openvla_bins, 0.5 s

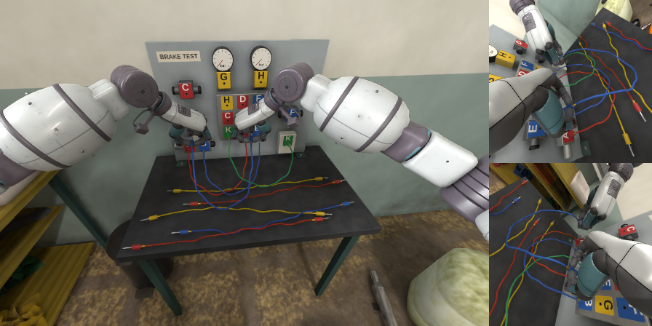R 23 -78 683, 7 48 87, -100 -2 9, 0, tips 24 44 133, 28 71 135, 8 56 78. L -176 -64 666, -16 52 84, -95 16 -28, 0, tips 24 -43 133, 28 -70 136, 9 -56 79. Base. Head -3 38. Camera 557, 0 -79 -62

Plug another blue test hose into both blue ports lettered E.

112 96 173 130 107 120 0 128 130 127 128 127 127 128 128 128 114 96 173 129 149 135 0 128 127 128 128 130 127 128 128 128 128 128 128 128 128
